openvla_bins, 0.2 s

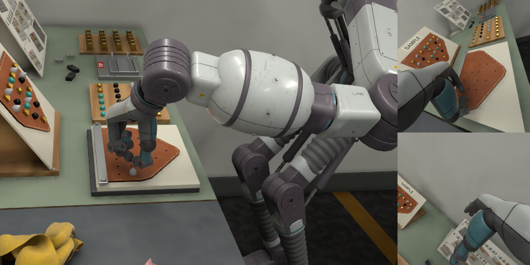R -398 -523 1427, -8 90 42, -91 10 -40, 119, tips 21 -14 152, 30 130 154, 6 130 155. L -134 62 1118, -5 92 39, 73 29 -62, 2, tips 24 -41 133, 27 -71 134, 9 -56 79. Camera 1357, 8 -90 -42

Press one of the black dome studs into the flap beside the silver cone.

128 128 128 128 128 128 255 128 128 128 128 128 128 128 128 128 123 107 151 128 128 128 18 128 131 129 127 124 129 128 130 135
